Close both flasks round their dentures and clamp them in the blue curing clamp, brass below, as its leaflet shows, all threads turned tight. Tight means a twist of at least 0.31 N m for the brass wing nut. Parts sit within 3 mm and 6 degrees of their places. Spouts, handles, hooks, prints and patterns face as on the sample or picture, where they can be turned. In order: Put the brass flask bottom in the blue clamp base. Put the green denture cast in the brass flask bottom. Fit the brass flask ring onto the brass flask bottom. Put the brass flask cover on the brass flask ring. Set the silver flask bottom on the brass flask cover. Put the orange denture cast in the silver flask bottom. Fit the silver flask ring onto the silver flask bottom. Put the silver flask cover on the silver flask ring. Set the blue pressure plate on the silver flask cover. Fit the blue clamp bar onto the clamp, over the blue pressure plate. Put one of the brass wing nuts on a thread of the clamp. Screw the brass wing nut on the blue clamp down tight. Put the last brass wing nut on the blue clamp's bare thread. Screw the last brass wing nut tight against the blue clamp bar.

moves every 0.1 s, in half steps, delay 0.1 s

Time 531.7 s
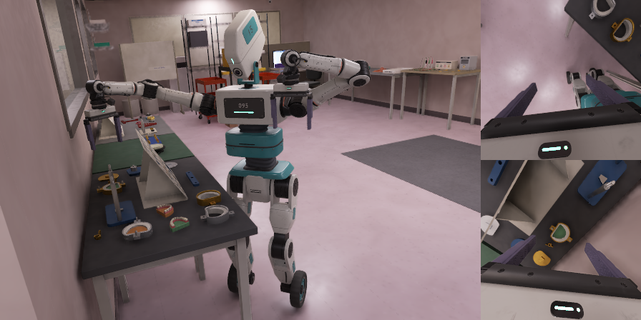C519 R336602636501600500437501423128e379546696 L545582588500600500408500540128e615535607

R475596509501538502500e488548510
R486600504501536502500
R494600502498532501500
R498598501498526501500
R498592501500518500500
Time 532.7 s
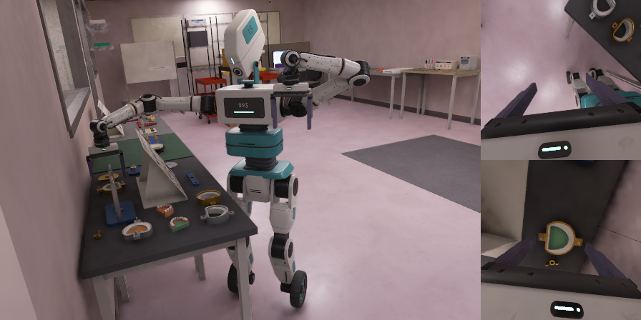C519 R331644638500600500411500455128e375563697 L545582588500600500408500540128e616535607

hold
hold
hold
R499510503
R498522504
R498528504
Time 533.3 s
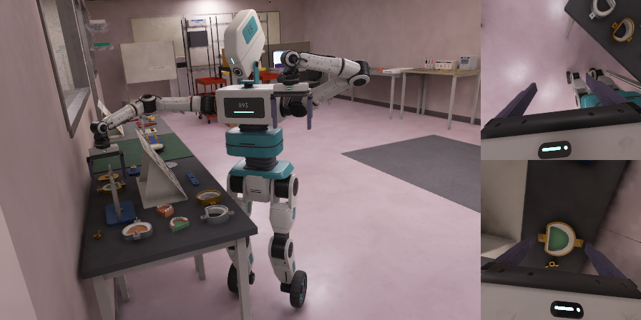C519 R331646638500600500411500455128e375564698 L546582588500600500408500540128e616535607

R501524502500502500500
R500514500
hold
hold
R500500500500500500476
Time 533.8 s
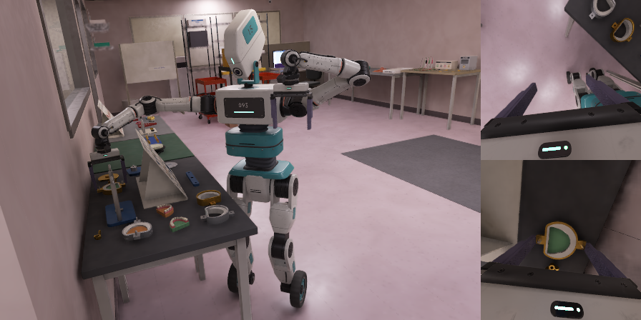C519 R331651639500600500410500456128e375565697 L545582588500600500408500540128e616535607

hold
hold
hold
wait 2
R500484500500502500500
R502466499500508500500
